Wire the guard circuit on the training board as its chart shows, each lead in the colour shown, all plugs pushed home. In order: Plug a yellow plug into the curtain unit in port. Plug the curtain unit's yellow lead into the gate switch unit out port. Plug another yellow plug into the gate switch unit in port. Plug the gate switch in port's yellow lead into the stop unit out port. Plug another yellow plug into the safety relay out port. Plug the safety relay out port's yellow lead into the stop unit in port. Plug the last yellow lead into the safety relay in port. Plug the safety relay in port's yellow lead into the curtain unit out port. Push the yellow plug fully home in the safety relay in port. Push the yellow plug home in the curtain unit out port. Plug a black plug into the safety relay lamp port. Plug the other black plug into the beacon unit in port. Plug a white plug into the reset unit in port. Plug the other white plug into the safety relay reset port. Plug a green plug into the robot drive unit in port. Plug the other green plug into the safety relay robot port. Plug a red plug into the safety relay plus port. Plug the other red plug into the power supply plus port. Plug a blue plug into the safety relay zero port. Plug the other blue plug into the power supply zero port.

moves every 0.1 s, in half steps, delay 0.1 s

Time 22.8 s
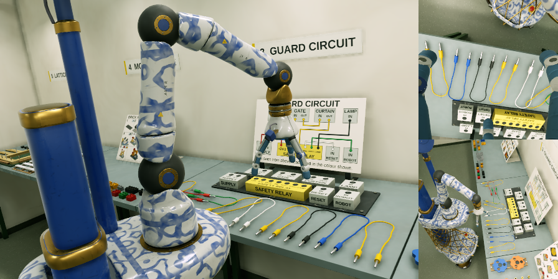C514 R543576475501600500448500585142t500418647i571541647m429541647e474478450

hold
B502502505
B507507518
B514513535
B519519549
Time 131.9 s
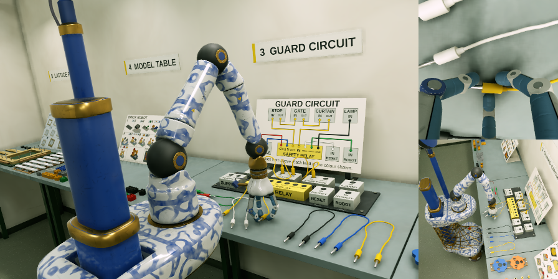C514 R530637527500600500583500556032t500475646i520510645m479513646e501500518

Rt500497501m497501501
Rt500503499i497499499m504498499
Rt500507498i493496497m509495497
R500496502t500509497i490495496m512494496
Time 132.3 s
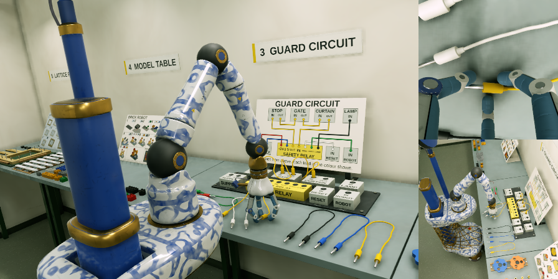C514 R530637527500600500583500556033t500474646i519511645m478513645e501500518

R504480504498498504500e478492507
R506468508494494508500t500504499i496498499m504498499e473492513
R509468514491490514500t500501500i499499500m502499500
R513472517487488519500t500499501i500501501m500500501
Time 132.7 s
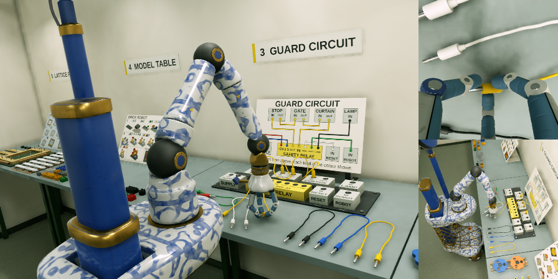C514 R531633528496600498581505559017t500482643i512507643m485508643e497499520

R515478519481486521500t500498502i502502502m498501502
R515480521479484523500t500497502i505503502m497502502
R517480521477484525500t500495502i508505503m494504503
R517482521477484525500
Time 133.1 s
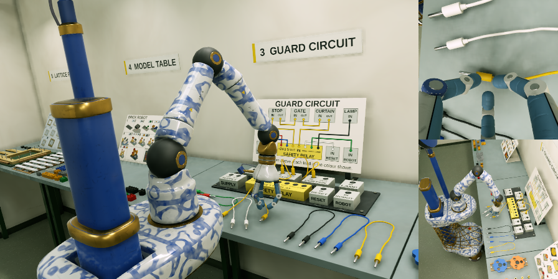C514 R534627532480597483571526565022t500479645i515509645m484509645e499505527

R515486523477482523500
R513490521475482523500
R513496519475484521500
R513502519475484521500
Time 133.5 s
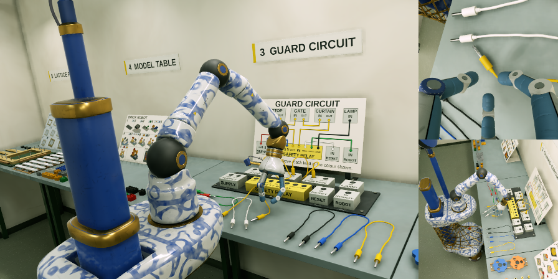C514 R536624535469588465558547567032t500476646i520512646m479512647e502513533

R511508517473482521500
R509512518473482519500
R507514516473482519500
R507512512477486515500
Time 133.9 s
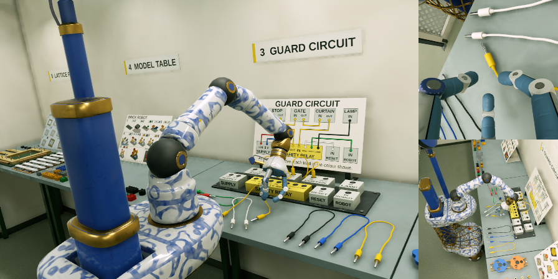C514 R538624539463574444541567562032t500476646i520512646m479512647e507529540

R502508506486492509500
hold
R498502500
R500502500
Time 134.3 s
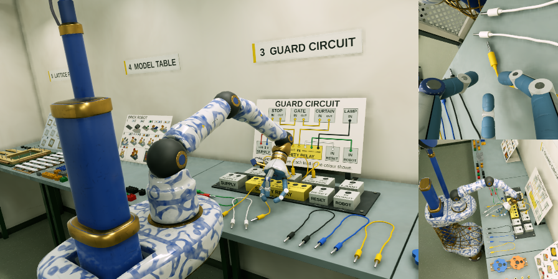C514 R539626540462564434532576556032t500476646i520512646m479512647e509539543

R498502496500506500500
R489508486500520500500
R483512477500532500500
R483512473500536500500
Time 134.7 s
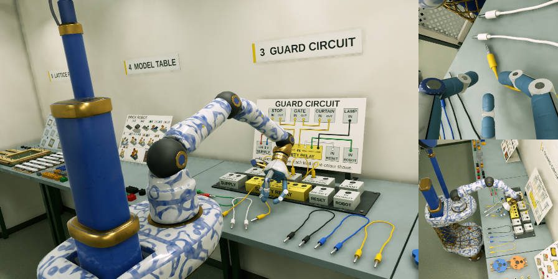C514 R537627538456564438537577552032t500476646i520512646m479512647e511539541

R481512475500536500500
R481514475500534500500e511490485
R483514477500532500500
R485516479500528500500
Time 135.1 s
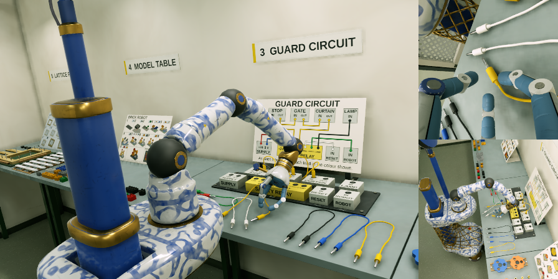C514 R533630534442564449548577542032t500476646i520512646m479512647e514537538

R487518483500520500500
R492520490502512500500
R496520494
R498520496
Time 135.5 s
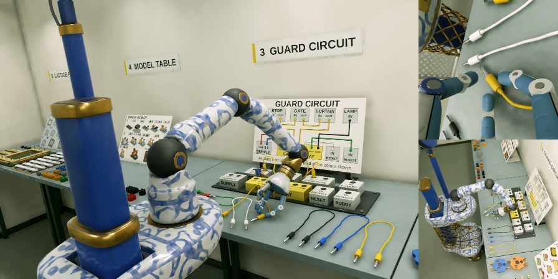C514 R530634530435564460554577534032t500476646i520512646m479512647e517538536

R500514498
R500508500
R498506500i501504501m499505501
Rm499506501
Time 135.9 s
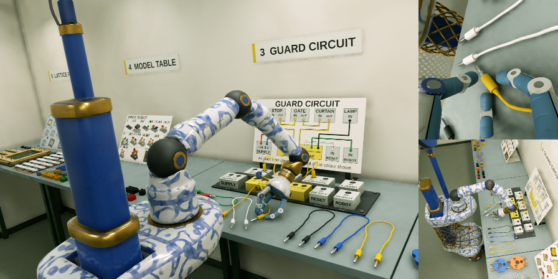C514 R530636530435565460555576535029t500476646i520508645m480508646e517539536

Ri501506502m499507501
Rt500504500i497502501m504503501
R498506498m504502501
R498508498t500505500i496501501
Rt500505500i496501501m504502501
Rt500504500i496502501m504502501
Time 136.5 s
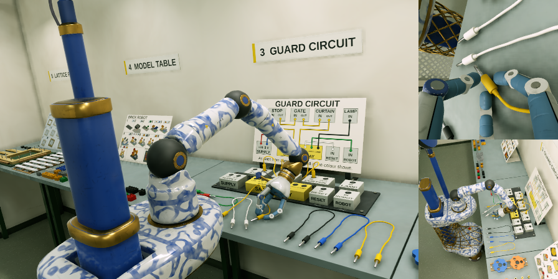C514 R530637530435565460555576535022t500480646i517506645m483506645e517539536

Rt500505500i496502501m504502501
Rt500505500i496502501m504502501
Rt500505500i496501501m504502501
Rt500505500i500504501m500504501
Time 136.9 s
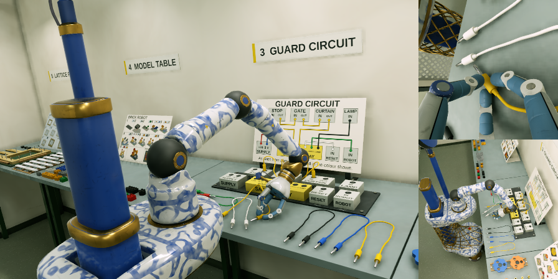C514 R530637530435565460554576535013t500486646i514504646m486504646e517539536

Rt500501500i498503500m502503500
Rt500503498i493500498m506501498
Rt500506496i489497495m510498495
Rt500508496i487496494m513497494
Ri488497494
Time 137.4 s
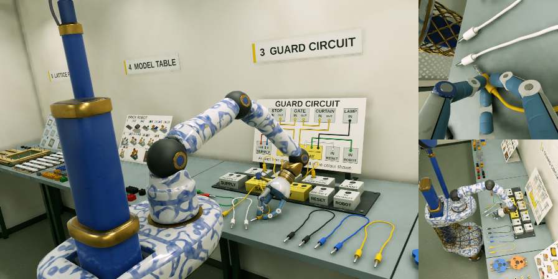C514 R530637530435564460554576535009t500489646i512503646m487503645e517539536

Rm512497495
Rt500497499i493498497m507498497
hold
Rt500497499
Rt500496499i493499497m507500497
Rt500496500
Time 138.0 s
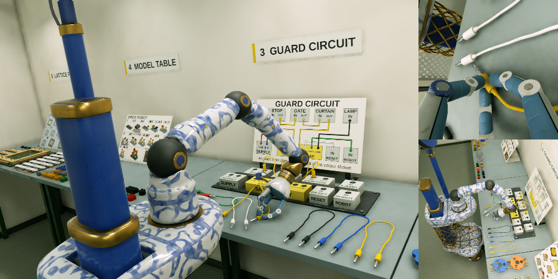C514 R530637530435564460554576535011t500486645i513502646m487502645e517539536

Rt500498501i494500498m506500498
hold
hold
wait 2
R500488502500500498500
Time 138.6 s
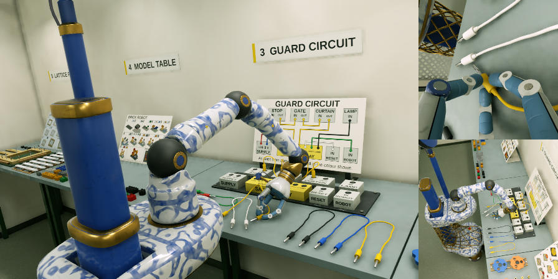C514 R530637530435564460554576535013t500483646i513502646m487502645e517539536

R502474506502498494500
R503460514507496488500
R505452522511494483500
R507446530513492479500
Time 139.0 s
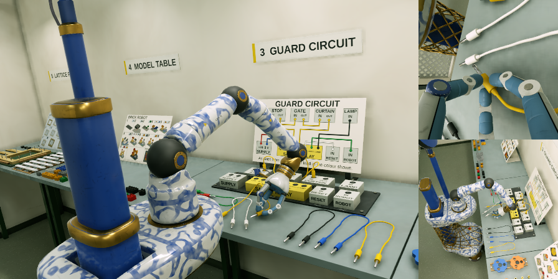C514 R531632532439569461558573537013t500483646i513503646m487503646e514533536

R510444538517490475500
R512444543519488473500
R514446547521488473500
R516448551521488473500
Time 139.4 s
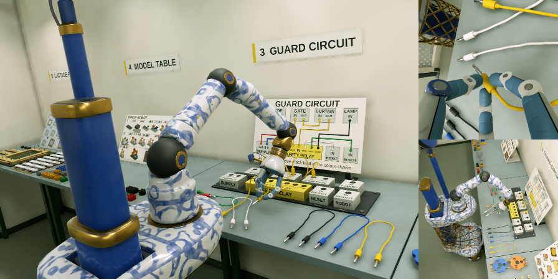C514 R533621540455583466566556550013t500483646i513503646m487503646e505517534

R515450553521490475500
R515450553523490475500
R515452553523488475500
R515458553525488475500
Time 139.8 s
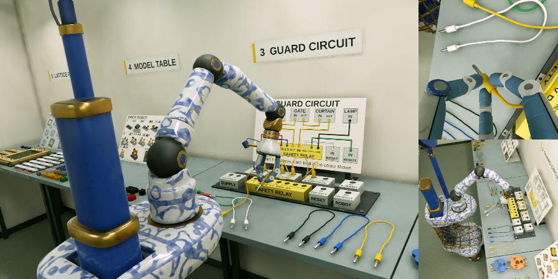C514 R537610552475594478571533563013t500483646i513503646m487503646e495506530

R517464553525490475500
R517474553525492475500
R517484557527492475500
R517494557527492475500
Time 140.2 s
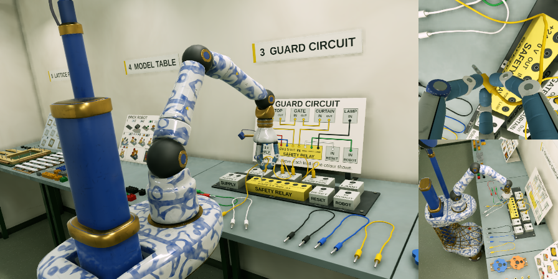C514 R542602566497600497569504573013t500483646i513503646m487503646e488497525

R517498555527492475500e480490497
R517502555527492477500
R517506555527492477500
R516514547525494479500
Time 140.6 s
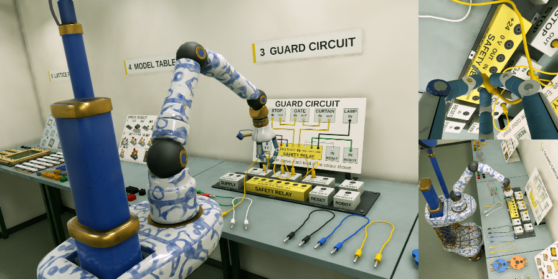C514 R546602579514597517562478575013t500483646i513503646m487503646e485496524

R512522539523494483500
R509536528517496487500
R507542516512498489500
R502530506508498494500
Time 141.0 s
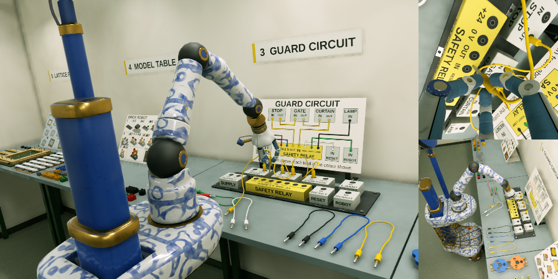C514 R549607587525592532556460572013t500483646i513503646m487503646e488498525

hold
hold
hold
R500514502
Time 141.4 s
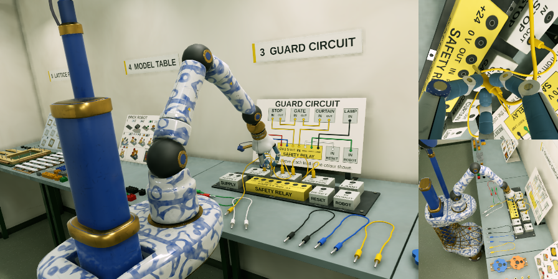C514 R549610588526590534555457572013t500483646i513503646m487503646e489498525

R500526502
R500524502
R502514500
R500508498
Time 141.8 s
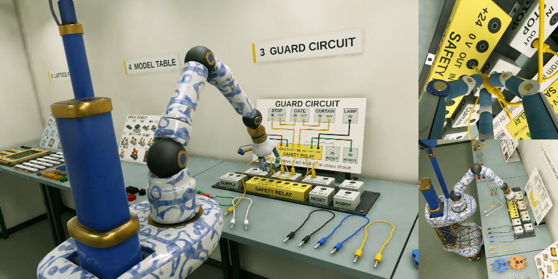C514 R549614588526590534555457572013t500483646i513503646m487503646e492501526

R498508498
R496506496
R496504492
R496504490
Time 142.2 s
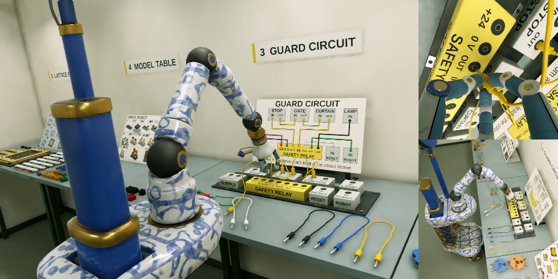C514 R548616587526590534555457572013t500483646i513503646m487503646e492501526

R494506490
hold
hold
hold
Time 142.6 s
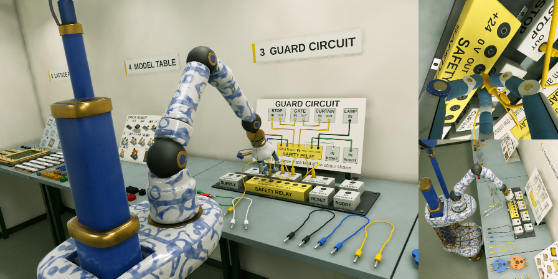C514 R547617586526590534555457572013t500483646i513503646m487503646e493500526

Rt500498501i505507500m495507501
R500500500i506509500m494509501
Ri506509501m495509501
Ri502504501m498504501
